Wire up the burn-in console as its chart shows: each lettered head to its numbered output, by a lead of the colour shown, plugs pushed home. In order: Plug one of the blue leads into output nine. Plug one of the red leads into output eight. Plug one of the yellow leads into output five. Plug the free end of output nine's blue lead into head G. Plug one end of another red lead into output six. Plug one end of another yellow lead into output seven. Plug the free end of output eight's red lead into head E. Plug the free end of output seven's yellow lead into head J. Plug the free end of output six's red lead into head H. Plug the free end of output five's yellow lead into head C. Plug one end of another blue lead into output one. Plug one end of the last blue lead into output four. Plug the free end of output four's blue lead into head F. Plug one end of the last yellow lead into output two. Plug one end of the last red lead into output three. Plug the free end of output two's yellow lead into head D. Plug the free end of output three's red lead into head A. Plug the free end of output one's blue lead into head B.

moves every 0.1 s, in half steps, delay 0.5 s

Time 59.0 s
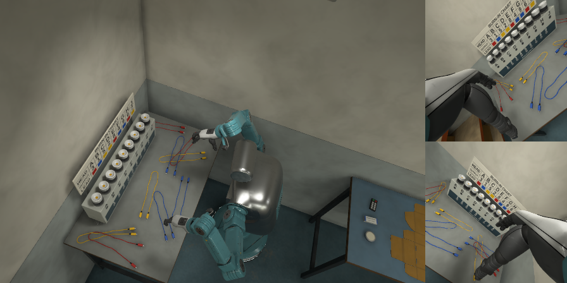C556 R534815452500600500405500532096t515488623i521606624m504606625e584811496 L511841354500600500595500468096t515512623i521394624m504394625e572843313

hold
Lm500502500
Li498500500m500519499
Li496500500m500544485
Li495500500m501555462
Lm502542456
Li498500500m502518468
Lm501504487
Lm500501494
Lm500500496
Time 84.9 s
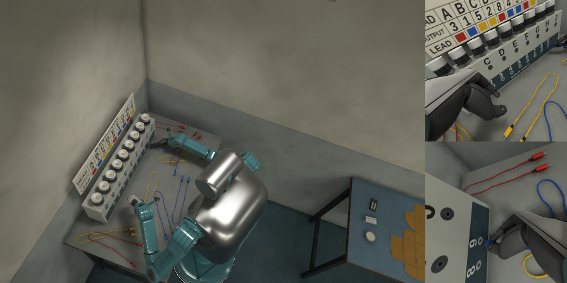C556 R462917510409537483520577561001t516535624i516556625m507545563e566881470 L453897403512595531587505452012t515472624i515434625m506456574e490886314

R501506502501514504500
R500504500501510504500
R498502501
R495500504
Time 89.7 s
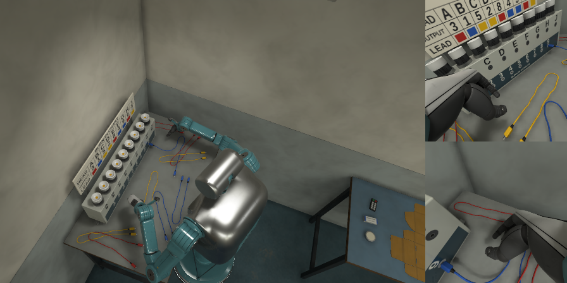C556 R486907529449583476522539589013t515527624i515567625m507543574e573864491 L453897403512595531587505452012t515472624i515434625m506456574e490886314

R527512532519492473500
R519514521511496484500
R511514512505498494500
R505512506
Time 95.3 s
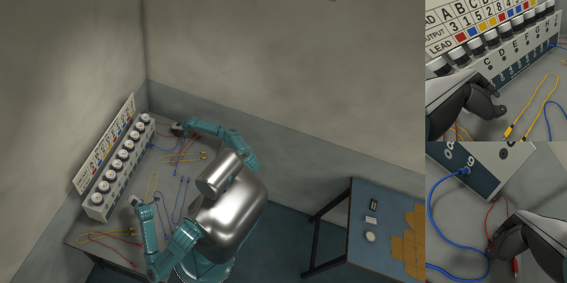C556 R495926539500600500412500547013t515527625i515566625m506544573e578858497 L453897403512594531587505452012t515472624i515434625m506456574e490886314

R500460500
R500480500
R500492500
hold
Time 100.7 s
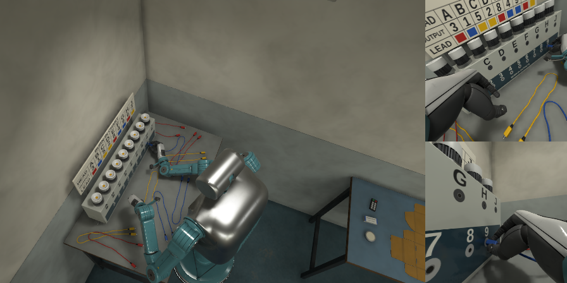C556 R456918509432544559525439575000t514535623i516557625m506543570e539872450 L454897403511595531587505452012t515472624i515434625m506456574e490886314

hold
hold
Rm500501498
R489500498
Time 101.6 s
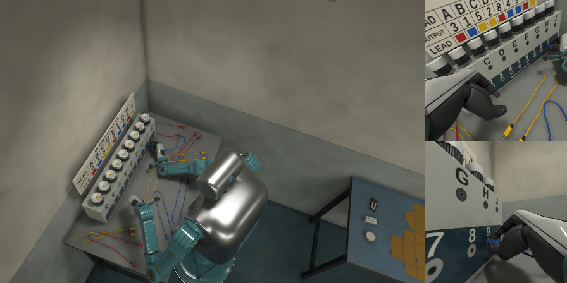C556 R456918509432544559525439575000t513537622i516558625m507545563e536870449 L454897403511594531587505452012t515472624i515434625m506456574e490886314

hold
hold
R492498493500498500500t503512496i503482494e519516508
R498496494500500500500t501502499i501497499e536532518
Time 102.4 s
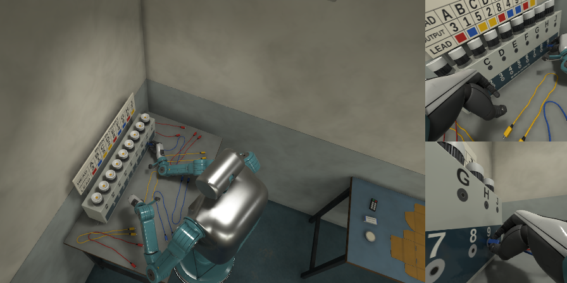C556 R455918509432544559526439575000t511537622i516560626m507545563e536870449 L454897403512595531587505452012t515472624i515434625m506456574e490886314

Rt501494501i499504499m500499503
R502500499t502494501i500505499m500500504
R510490490t502495502i499503500m500498506
R521482481t502497501i500501500m500500507
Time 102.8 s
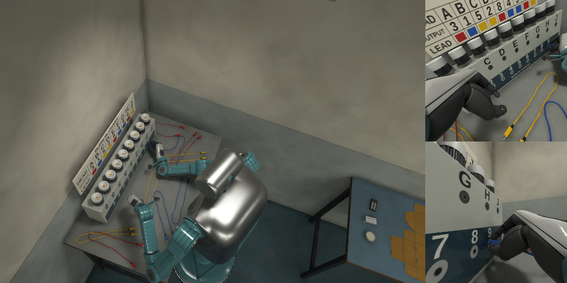C556 R455917508432544559525439575003t512535622i515563626m507545563e540873450 L453897403512594531588505452012t515472624i515434625m506456574e490886314

R530476480499500498500m500500504
R538466481495504494500t501499500m500501504
R549458482490508487500
R560456487485510484500e572530508
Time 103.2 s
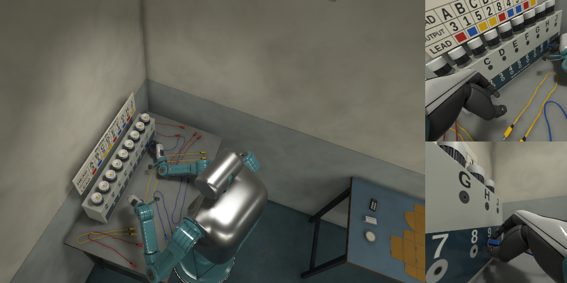C556 R456916507432544559525439575011t514529624i515567625m507543568e543876451 L453897403512594531587505452012t515472624i515434625m506456574e490886314

R570462507478514474500m500500502e560520512
R576470527475516467500
R580478542473516461500
R579484548471516459500
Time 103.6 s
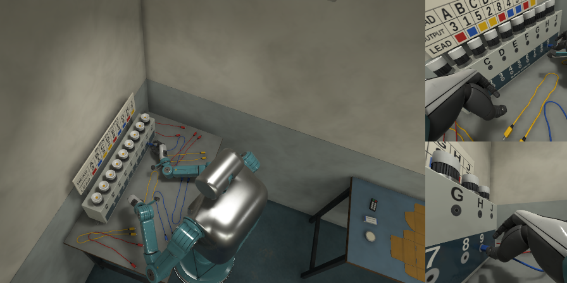C556 R464910503437550559525441577012t515528624i515567625m507544572e559885454 L453897403512594531587505452012t515472624i515434625m506456574e490886314

R577488552471514459500
R574490554473512458500e503486538
R574492554473512455500e501482544
R574494554475510454500
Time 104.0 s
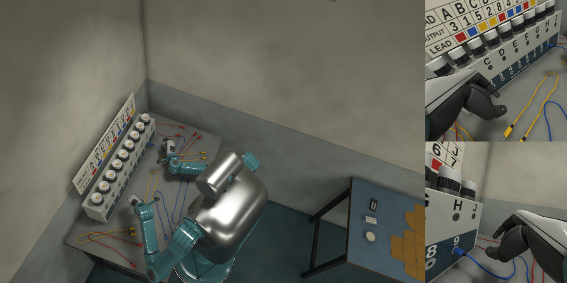C556 R483904509460575552520452585012t515528624i515567625m507543574e570888457 L453897403512594531587505452012t515472624i515434625m506456574e490886314

R572494555475508454500
R574494557475506451500
R572496555475504451500
R572498555478502451500
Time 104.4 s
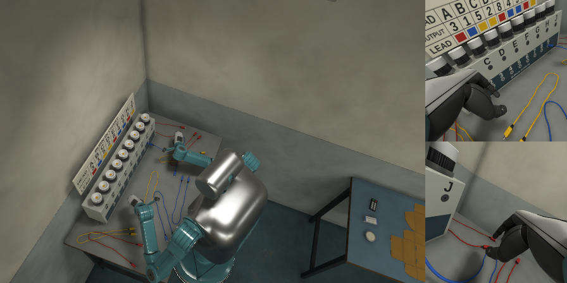C556 R500903519490592537515464592012t515528624i515567625m507544574e571886464 L453897403512594531587505452012t515472624i515434625m506456574e490886314

R573500553480500450500
R573500553480500450500
R573502553481498452500
R572504551481496452500e509468538
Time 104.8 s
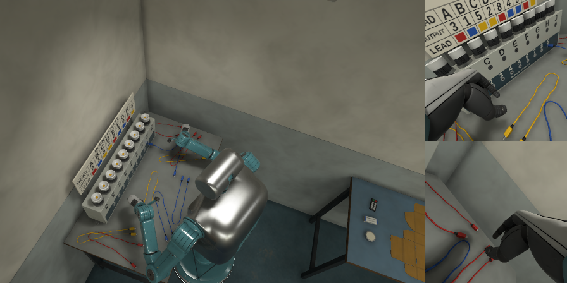C556 R515903529520595522509476597012t515528624i515567625m507544574e571881473 L453897403512594531587505452012t515472624i515434625m506456574e490886314

R568508546484494452500e510470533
R563510543487494457500e509478526
R549512531490494470500
R533512520495496484500
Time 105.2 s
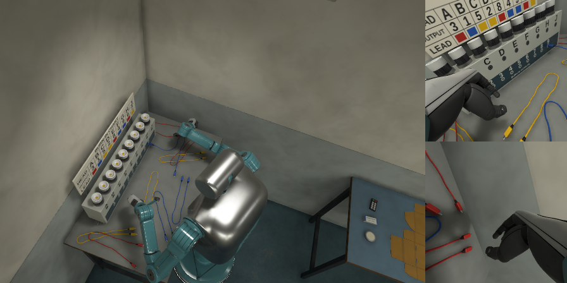C556 R531902540552585509502488599012t515528624i515567625m507544574e571875481 L453897403512594531587505452012t515472624i515434625m506456574e490886314

R518508511498498494500
R509508506
hold
hold
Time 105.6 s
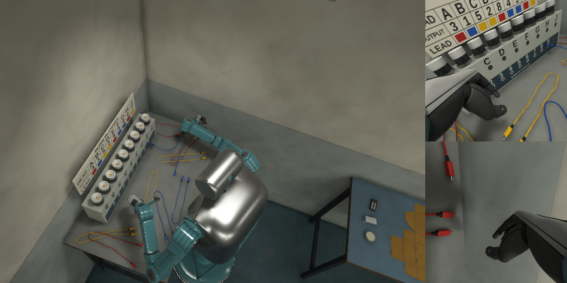C556 R546904548576565503496500600012t515528624i515567625m507544574e573870487 L453897403512595531587505452012t515472624i515434625m506456574e490886314

hold
B500500502
B500499511
B500499527
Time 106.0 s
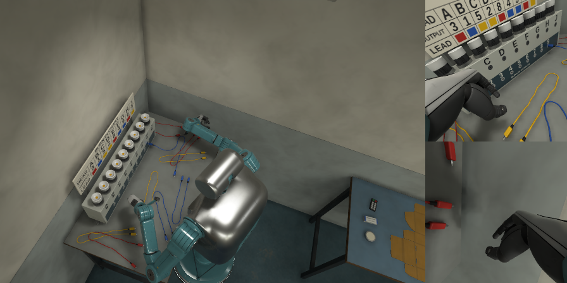C556 R548905550577564503496500600012t515528624i515567625m507544574e575870487 L453897403512594531587505452012t515472624i515434625m506456574e490886314

B501498543
B502498556
B502498563
B501498565
B501498562
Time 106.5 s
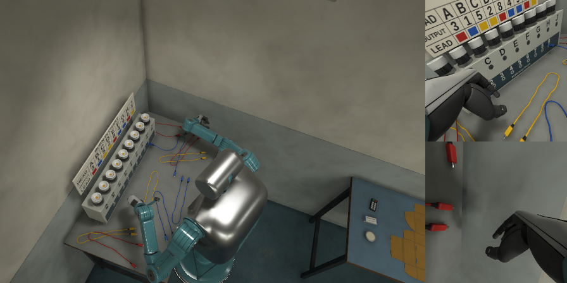C556 R544905549577564505493500600012t515528624i515567625m507544574e571870488 L453897401511595531589505454012t515472624i515434625m506456574e493886312

B501498553
B501499539
B501499522
R502500499
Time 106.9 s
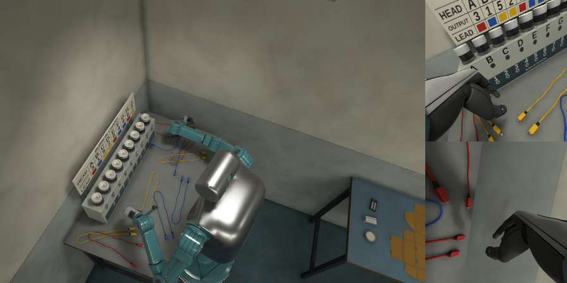C556 R510905543574564520474500597012t515528624i515567625m507544574e550870488 L450897379505594532596505472012t515472624i515434625m506456574e506886301

hold
hold
hold
hold
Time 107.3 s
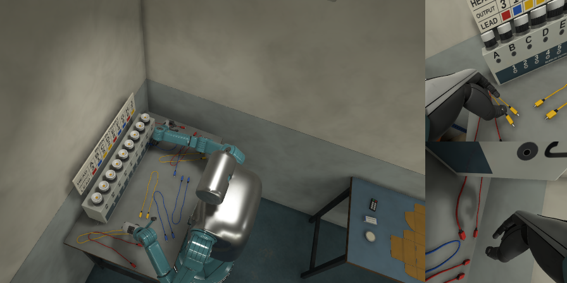C556 R490905536571564529462500593012t515528624i515567625m507544574e536870486 L451897366501594533599505484012t515472624i515434625m506456574e516886295

R505520503
R511542507500502500500
R516564510
R518572511500502500500
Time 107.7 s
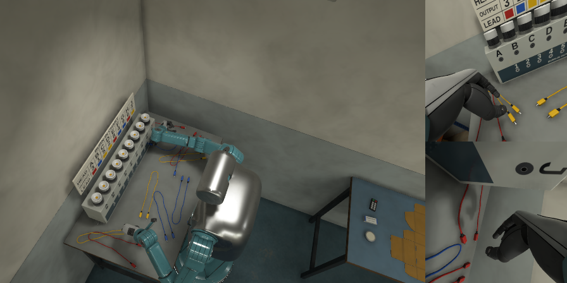C556 R490905536571564529462500593012t515528624i515567625m507544574e537870486 L451897366501594533599505484012t515472624i515434625m506456574e516886295

R520570510500502500500
R518560511t500501500i500498500
R515548508t500503500i500496500
R512534505
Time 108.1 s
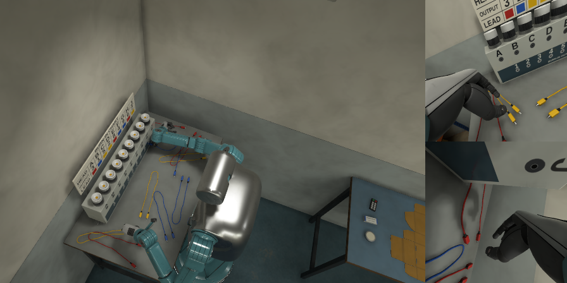C556 R492913537571564528463500593012t515528624i515567625m507544574e537872485 L451897366501595533599505484012t515472624i515434625m506456574e516886295

R507518502i500496500
Rt500502500i500496500
Rt500502500i500496500
Rt501503500i501496500
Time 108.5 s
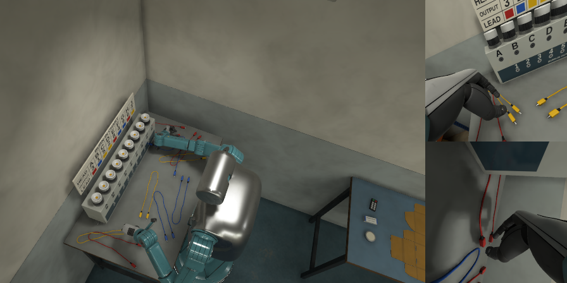C556 R495924539572564528464500593012t515528624i515566625m507544574e537874482 L451897366501595533599505484012t515472624i515434625m506456574e516886295

Ri501496500
Rt501503500i501496500
Rt501504500i500497500
Rt501508498i501491497m500500499
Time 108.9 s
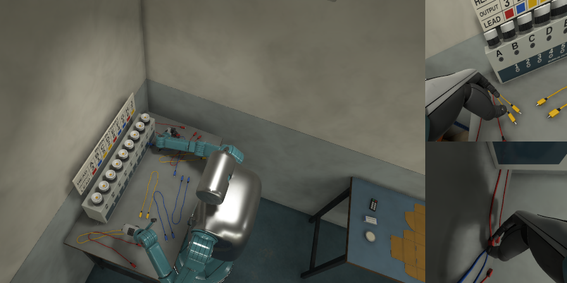C556 R497928539572564528464500593006t514531624i515561625m507544574e537874482 L451897366501594533599505484012t515472624i515434625m506456574e516886295

Rt502519494i503481492m500500497
Rt504529488i506472486
Rm500500497
Rm500500497
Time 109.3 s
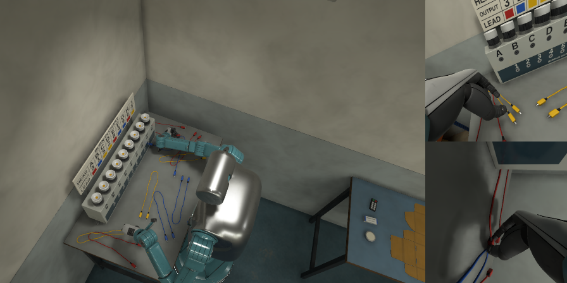C556 R497928539572564528464500593003t515532624i516558626m507544574e537874482 L451897366501594533599505484012t515472624i515434625m506456574e516886295

R500490500i505474487m500500497
R500468500500498500500m500500497
R498450494498488501500
R493444485496468499500m500500497
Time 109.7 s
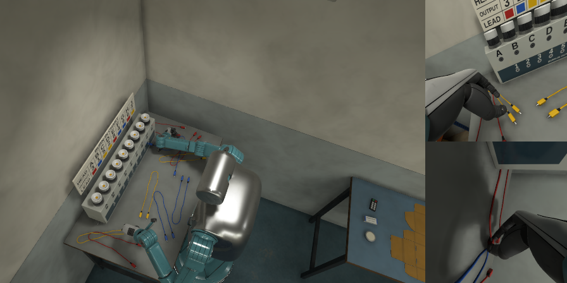C556 R497928539572564528464500593001t514534624i516556625m507544571e537874482 L451897366501594533599505484012t515472624i515434625m506456574e516886295

R488448476495454497500
R484456469494446495500m500500497
R478462463494444494500e556490531
R477466459494444494500m500501498
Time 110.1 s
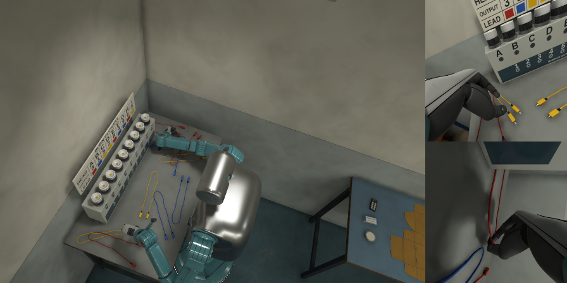C556 R496921539569565532458501591000t514534624i517556625m507544568e541874484 L451897366501594533599505484012t515472624i515434625m506456574e516886295

R476470457496444493500
R476472457496444493500
R476476457498444492500
R477480455498444492500
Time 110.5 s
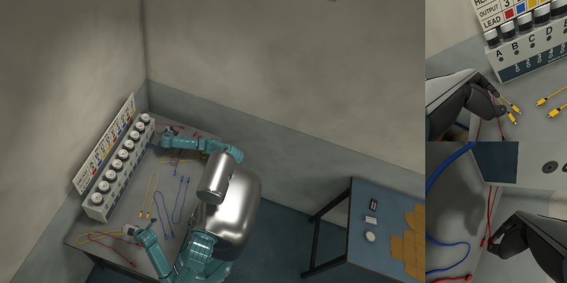C556 R492911533554564554426506567000t514534624i517556625m507544564e555874490 L451897366501594533599505484012t515472624i515434625m506456574e516886295

R477482453498444492500
R477486453497444490500
R477492453500444492500
R479498452500444492500
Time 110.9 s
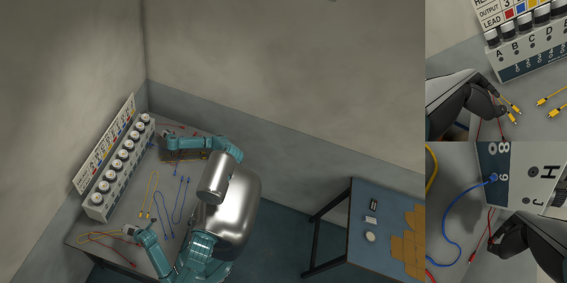C556 R487906525535563569408511537001t514534624i517556625m507545564e563871495 L451897366501594533599505484012t515472624i515434625m506456574e516886295

R481502452501444491500
R482508451502444493500
R483512453502444493500
R482516455502444493500
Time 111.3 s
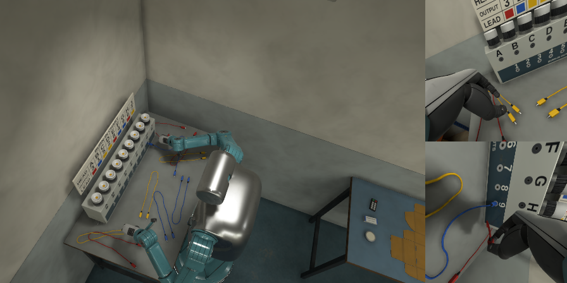C556 R481903516509563578402517497001t514534624i517556625m507545564e569866500 L451897366501594533599505484012t515472624i515434625m506456574e516886295

R480520458503442495500
R479524460505442494500
R477528465506444494500
R472532471506444494500
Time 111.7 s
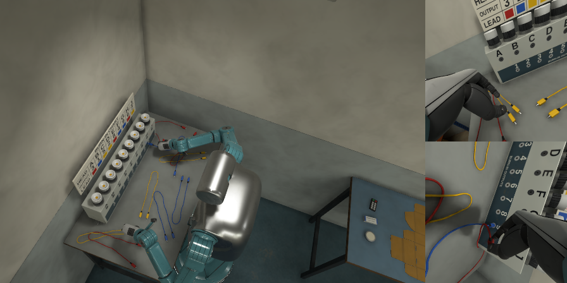C556 R475905504477561576414524455001t514535624i517556625m507545564e572860504 L451897366501594533599505484012t515472624i515434625m506456574e516886295

R467532483505444494500
R463530495505448496500
R459522504504458499500
R461516508502476499500
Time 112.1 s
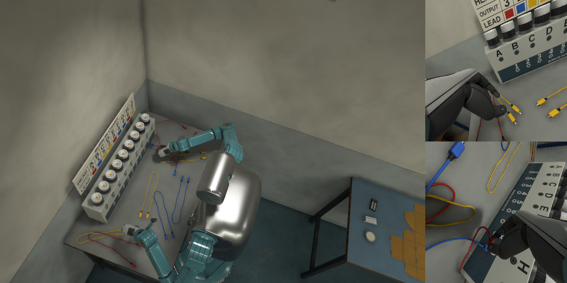C556 R470909496454560565437529428001t514535624i517556625m507545564e572856507 L451897366501595533599505484012t515472624i515434625m506456574e516886295

R469508510502490499500
R482504503
R490502503t507527489m500500499
R496502501
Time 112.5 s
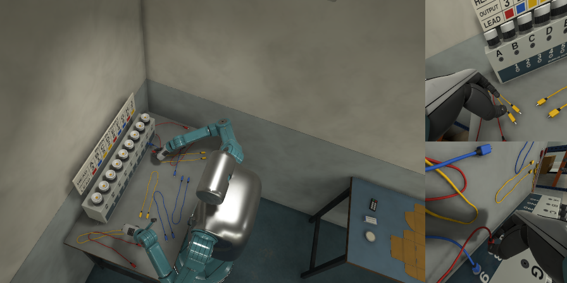C556 R461916494434560546469534411001t513535624i517556625m507545564e563851509 L451897366501595533599505484012t515472624i515434625m506456574e516886295

hold
hold
hold
hold
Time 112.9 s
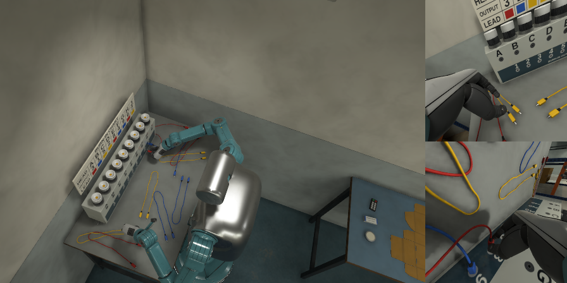C556 R457917495433559545471534411001t513535624i517556625m507545563e559851508 L451897366501595533599505484012t515472624i515434625m506456574e516886295

hold
hold
hold
hold
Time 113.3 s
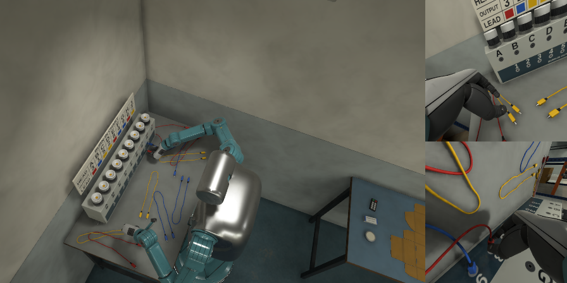C556 R457917495433559545471534411001t514534624i517556625m507545563e559851508 L451897366501594533599505484012t515472624i515434625m506456574e516886295

hold
hold
R497502499
R493502498
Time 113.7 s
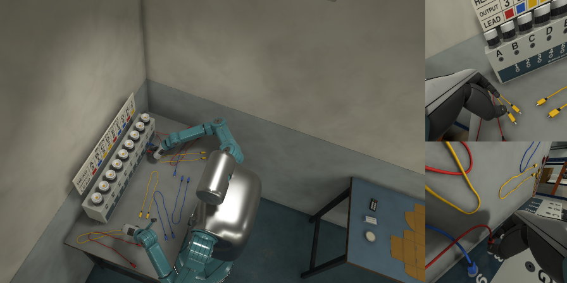C556 R457917495433560545471534411001t514534624i517556625m507545563e559851508 L451897366501594533599505484012t515472624i515434625m506456574e516886295

R489502499
R490500503
R489500506
R487500506
R487498506
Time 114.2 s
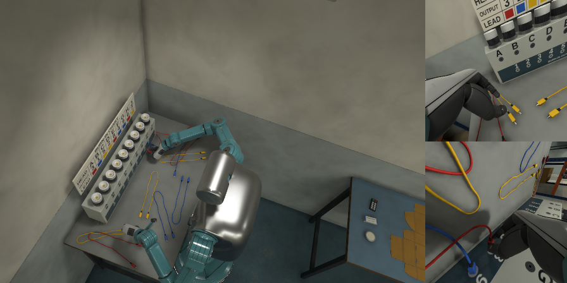C556 R457917495433560545471534411001t514534624i517556625m507545563e558852508 L451897366501595533599505484012t515472624i515434625m506456574e516886295

R486496509
R483496512501500502500
R481494514
R480494515
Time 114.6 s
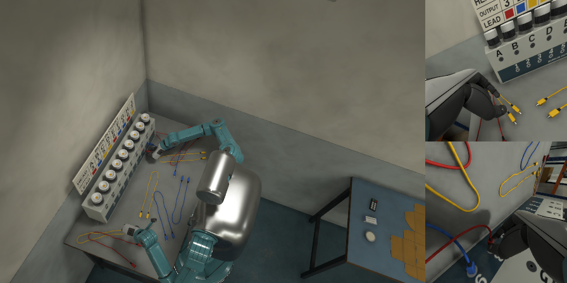C556 R454917495433560545471534411001t515534624i517556625m507545563e556852507 L451897366501595533599505484012t515472624i515434625m506456574e516886295

R478498515
R479500513t502527489
R485502511
hold
